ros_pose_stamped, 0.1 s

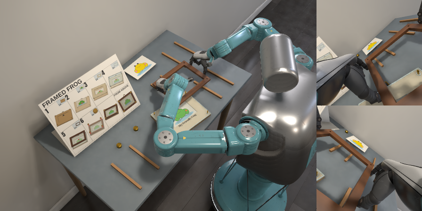R 542 -96 84, 1 8 -100, 99 -12 0, 54, tips 11 0 124, 13 95 125, 6 44 73. L 571 148 84, 0 -8 -100, -99 10 -1, 55, tips 11 1 124, 13 -94 125, 6 -44 73. Base. Camera -2 883 1234, 38 -46 -80, -77 -63 -1
right_pose: {position: {x: 0.5425, y: -0.0965, z: 0.0837}, orientation: {x: -0.748, y: -0.662, z: -0.030, w: 0.026}}
right_gripper: {position: 0.0543}
right_thumb: {thumb_x: 0.0111, thumb_y: -0.0001, thumb_z: 0.1239}
right_index: {index_x: 0.0129, index_y: 0.0945, index_z: 0.1254}
right_middle: {middle_x: 0.0063, middle_y: 0.0437, middle_z: 0.0732}
left_pose: {position: {x: 0.5710, y: 0.1480, z: 0.0837}, orientation: {x: 0.669, y: -0.742, z: 0.029, w: 0.026}}
left_gripper: {position: 0.0547}
left_thumb: {thumb_x: 0.0111, thumb_y: 0.0006, thumb_z: 0.1238}
left_index: {index_x: 0.0130, index_y: -0.0943, index_z: 0.1252}
left_middle: {middle_x: 0.0063, middle_y: -0.0440, middle_z: 0.0726}
base: {forward: 0.0000, left: 0.0000, turn_left: 0.000}

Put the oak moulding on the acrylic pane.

right_pose: {position: {x: 0.5080, y: -0.0497, z: 0.0846}, orientation: {x: -0.754, y: -0.656, z: -0.030, w: 0.026}}
right_gripper: {position: 0.0528}
right_thumb: {thumb_x: 0.0153, thumb_y: -0.0004, thumb_z: 0.1238}
right_index: {index_x: 0.0153, index_y: 0.0927, index_z: 0.1253}
right_middle: {middle_x: 0.0063, middle_y: 0.0436, middle_z: 0.0729}
left_pose: {position: {x: 0.5427, y: 0.1869, z: 0.0857}, orientation: {x: 0.656, y: -0.754, z: 0.029, w: 0.031}}
left_gripper: {position: 0.0540}
left_thumb: {thumb_x: 0.0150, thumb_y: -0.0002, thumb_z: 0.1242}
left_index: {index_x: 0.0151, index_y: -0.0940, index_z: 0.1252}
left_middle: {middle_x: 0.0063, middle_y: -0.0439, middle_z: 0.0732}
